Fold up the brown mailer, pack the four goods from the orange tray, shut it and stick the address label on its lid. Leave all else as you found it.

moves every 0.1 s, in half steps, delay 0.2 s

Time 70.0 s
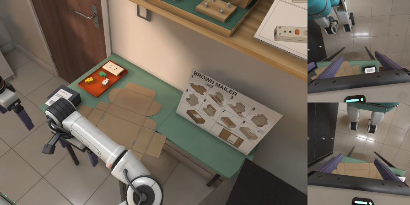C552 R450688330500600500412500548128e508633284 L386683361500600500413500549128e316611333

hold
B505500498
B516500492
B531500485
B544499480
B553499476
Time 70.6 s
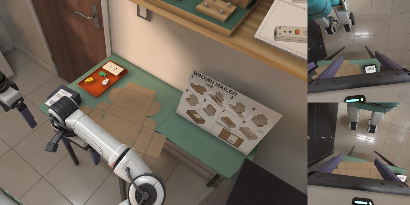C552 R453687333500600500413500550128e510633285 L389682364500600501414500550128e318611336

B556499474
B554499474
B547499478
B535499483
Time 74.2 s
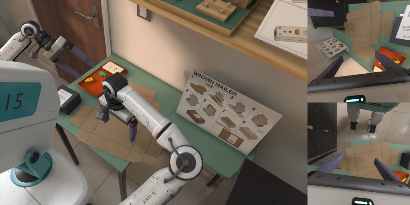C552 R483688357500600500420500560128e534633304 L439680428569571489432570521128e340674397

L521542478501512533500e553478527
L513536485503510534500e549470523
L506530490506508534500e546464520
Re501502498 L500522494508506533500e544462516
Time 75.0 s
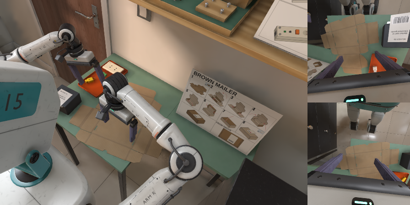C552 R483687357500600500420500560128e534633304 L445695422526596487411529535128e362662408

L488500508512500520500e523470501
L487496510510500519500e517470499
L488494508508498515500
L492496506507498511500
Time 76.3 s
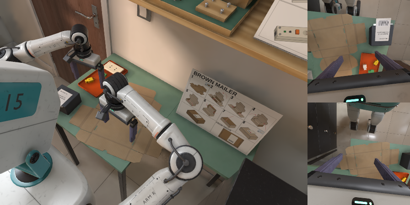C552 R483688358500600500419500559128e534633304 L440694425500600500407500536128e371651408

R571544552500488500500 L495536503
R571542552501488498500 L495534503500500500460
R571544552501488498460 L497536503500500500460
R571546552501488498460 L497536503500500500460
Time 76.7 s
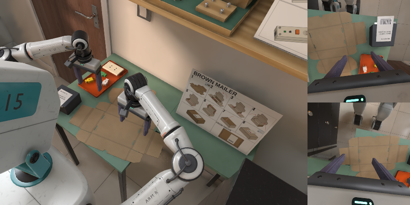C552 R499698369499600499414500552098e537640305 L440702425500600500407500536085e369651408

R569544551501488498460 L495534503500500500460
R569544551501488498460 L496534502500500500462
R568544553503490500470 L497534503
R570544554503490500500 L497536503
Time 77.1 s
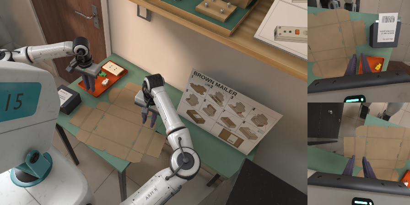C552 R515708380499600499410500543019e537648309 L439710426500600500407500536007e367654408

R565540550501488498500 L496532502
R539524531 L496520502
R512508510503498497500
hold
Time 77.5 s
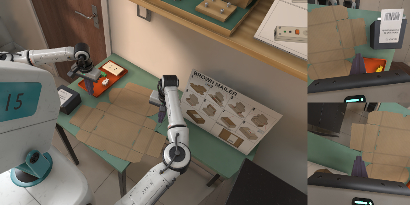C552 R529717390499600499407499536000e532654315 L438717427500600500407500536000e366657408

hold
R499498502
hold
R497518503 L501518498
R494554508 L504554498
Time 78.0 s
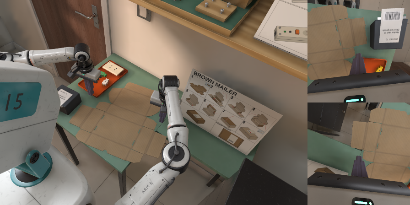C552 R530717391500600500407500536000e532655316 L438717427500600500407500536000e366658408

R492576509 L506576500500498500500
R494572508500498500500 L506574500
R496556505 L503556500
R497538503 L503538500
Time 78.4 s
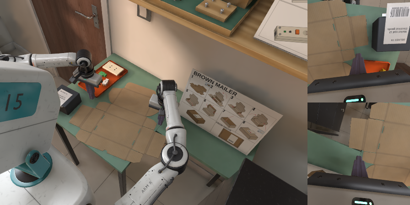C552 R529727392500600500407500536000e531659317 L439727426500600500407500535000e366661408

R499526502 L502526501e502504501
R499524502 L500524500
R500518500 L500518500
R500510500
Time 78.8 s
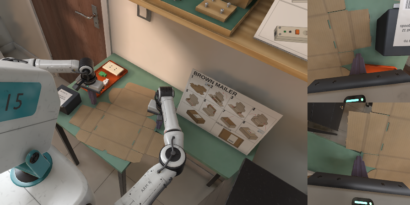C552 R528737393500600500406500535000e531664318 L439737426500600500406500535000e367665409

hold
hold
R495502503 L507504498
R488502505 L514502496
R484502507 L521502494
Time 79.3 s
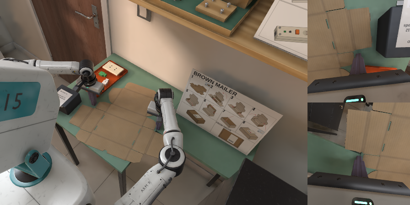C552 R528739393500600500406500535000e531665318 L439739426500600500406500535000e367665409

R484500507 L519502493
R488500505 L512502495
R488500505
R488492505 L512494495
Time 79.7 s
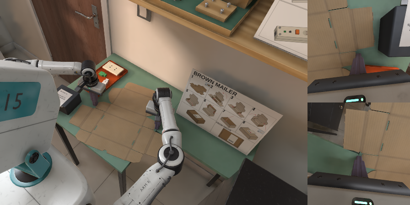C552 R527739394501600500407501535000e529665319 L441739426499600500406499535000e369665409

R488482505 L512484495
R483472504 L515470495
R479466506 L518464494
R477466509 L521466491
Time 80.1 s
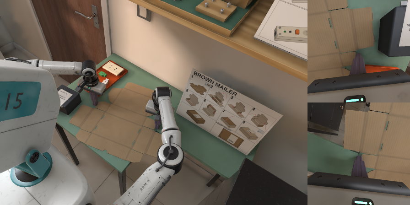C552 R527737394502600499407502536000e529664319 L441738426498600500406498535000e370665409

R479474509 L518472491
R505492497 L493490502
R530512489 L467510511
R526534491 L474534509
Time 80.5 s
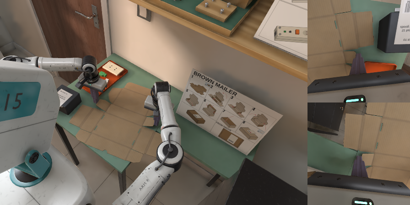C552 R525730394501600499407502536000e528661320 L443731425499600500406499535000e371662409

R501548498 L500548500
R488536505 L515536495
R484508507 L518508494
R482482506 L516482493
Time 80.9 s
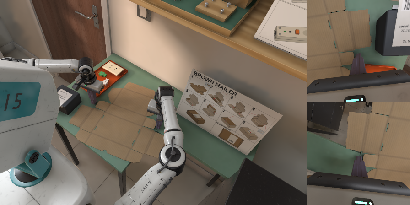C552 R528737393500600500406500535000e531664318 L440737426500600500406500535000e367665409

R482466506 L518466494
R475464508 L523462491e517478501
R471468509e489480507 L528466489
R467472511 L532472488
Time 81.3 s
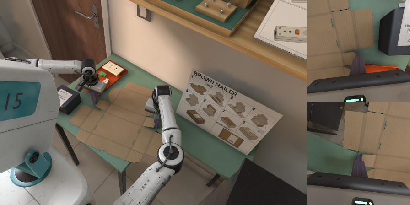C552 R525735394501600500406501535000e529663319 L442735425499600500406499535000e370664409

R461478514502500504500 L537478487
R452492517504500508500 L547490482496500492500
R446500520505500515500 L554498480495500485500
R443500520507500522500 L555500481493500478500
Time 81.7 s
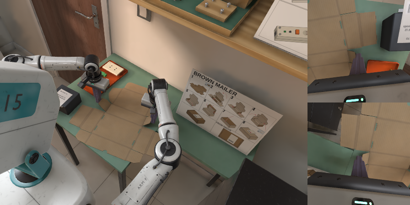C552 R519728396500600500406500535000e526659321 L448728423500600500406500535000e375660410

R448504518509500526500 L555506481492500472500
R449514520511500528500 L551516483491500471500
R453526518511500528500 L547526482489500472500
R456536515507500522500 L543534484491500477500
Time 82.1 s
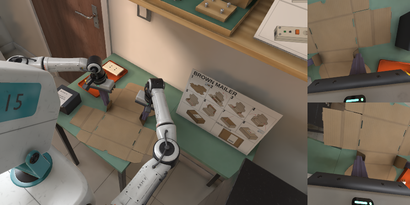C552 R508728401485599506408484535000e526662322 L460729419515599495408516535000e376663410

R464538511505500515500 L536538486495500485500
R478524507504500508500 L519526493496500492500
R496504502 L504504498500500497500
R515478495496500492500 L485478505504500508500
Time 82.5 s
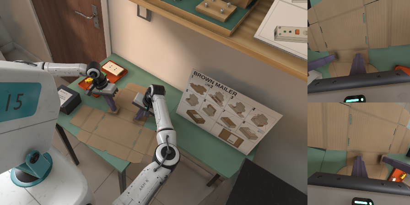C552 R498735404469595512412467533000e526670321 L469735415531594488412533533000e375670410

R536456489493500484500 L466454513506500518500
R550450482492500475500 L452448517511500525500
R556460474489500470500 L442460516511500530500
R558476457488500468500 L428476504510500532500
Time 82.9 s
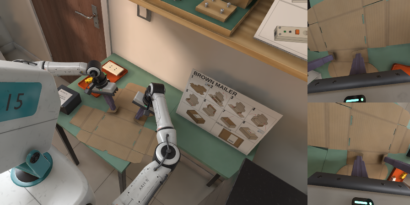C552 R501731403474596510410472534000e526666322 L466731416526596490410527534000e375667410

R554490436489500472500 L417488487509500529500
R540498416494500482500 L416498460507500519500
R522502403496500492500 L423504437504500508500e437490488
R509506397497500497500 L429506426500500503500
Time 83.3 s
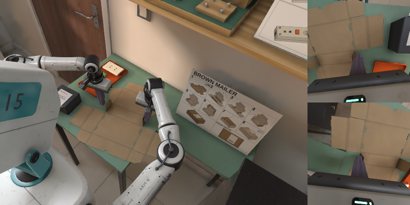C552 R513725393496600502407496535000e530658318 L451725417504600499407504535000e374661410

R502510396e555492426 L433510422
R495516398 L440516420
R489524402 L445524416
R485532403 L449532415
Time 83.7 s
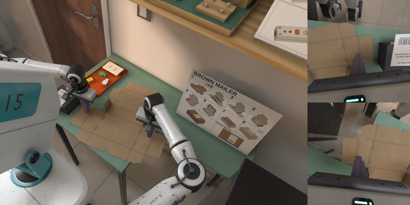C552 R516726371501600501406500535000e544656301 L434726402500600501406500535000e359660407

R483532412 L455532420
R488520446 L475520450
R494508482
R498502499
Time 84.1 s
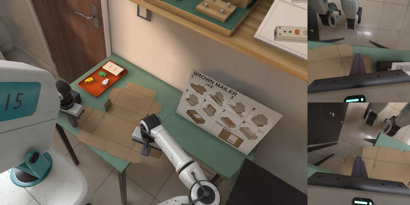C552 R513732350500600501406500535000e552659286 L423732384501600501406500535000e350663403

hold
hold
L500500500
R503500500 L503500500
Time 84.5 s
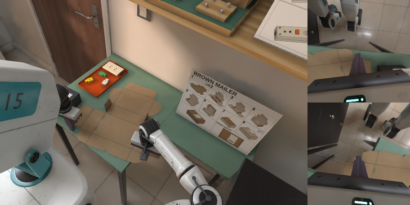C552 R512733348500600500406500535000e552659285 L422733382500600500406500535000e350663403

R507500498 L506500500
R507506498 L507506498
R502518501 L507518498
R496526502 L506524500
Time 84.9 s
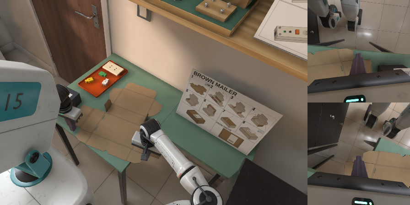C552 R513733348500600500406500535000e552659284 L423733382500600500406500535000e351663404

R493526502 L505526497
R493518502 L508520496
R492508504 L508510496
R488502505 L513502498
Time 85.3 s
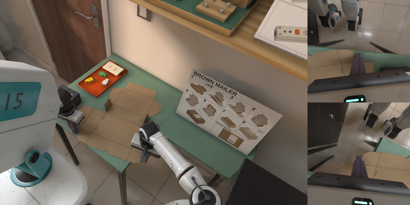C552 R512738348500600500406500535000e552661285 L424739381500600500406500535000e353665404

R488500505 L517504496
R490500505 L514504496
hold
R492496504 L514498496
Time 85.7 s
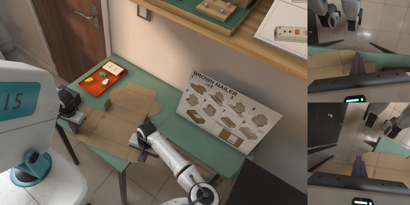C552 R510739349501600500407501536000e551662287 L425739381498600501406498535000e356665405

R492486504 L514490496
R489476504 L514478496
R483468504 L515468495
R482468506e496476505 L518466494
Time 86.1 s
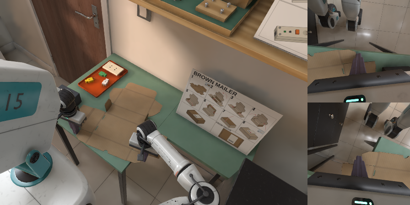C552 R511737349502600499407502536000e551661287 L426737381498600501406498535000e357665406

R478470507e495480509 L521468494e513480503
R493482502 L506480500
R523500491 L475500511
R534524487 L466524513
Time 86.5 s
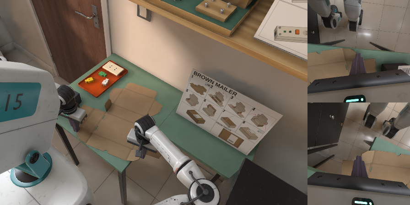C552 R508730350501600500407501535000e551657288 L428731380499600500407499536000e359662406

R512544495 L486544504
R493546502 L508544496
R485524505 L518522494
R484494507 L516494493
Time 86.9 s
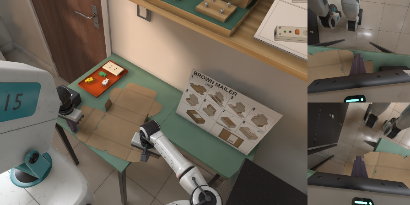C552 R512737348500600500406500535000e552660284 L424737381500600500406500535000e352664404

R484472507 L515472495
R481462507 L520464496
R475464508 L525466492
R471470509 L529470491
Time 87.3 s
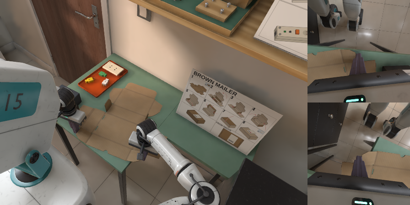C552 R509735349501600500407501536000e551660287 L427735380499600500407499536000e357664406

R467476511 L532474490
R460484513500500506500 L540482487500500494500
R450496518504500511500 L551494483496500489500e528492508
R446498520507500519500e498504506 L554500480493500481500
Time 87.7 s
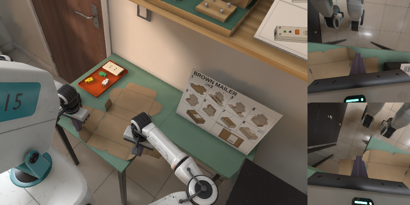C552 R503728351500600500407500535000e549657291 L433728378500600500407500536000e363661408

R445502519509498526500e504514495 L554502480491500474500
R448510518511500528500 L552510482489500472500
R450520518511500528500 L551520483489500472500
R455530516509500523500 L545530484491500474500
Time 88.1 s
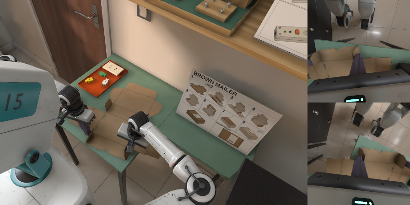C552 R492728356485599506408484535000e549659293 L444729374515599494408516535000e366661408

R461538514507500519500 L539538486494500479500
R471534509505500512500 L528532489496500489500
L512516495498500496500
R504490498498500499500 L496492502502500501500
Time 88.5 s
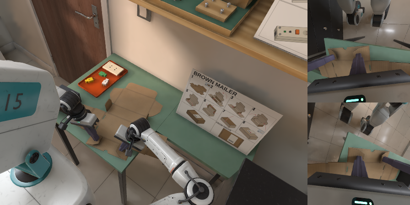C552 R483735359469594512412467533000e549667292 L453736370531594488412533534000e364668408

R522466493493500489500 L478468507504500511500
R544452485493500478500 L459452515507498522500
R554452480491500471500 L446452520511500528500
R554464470488512477500 L446460530506488524540
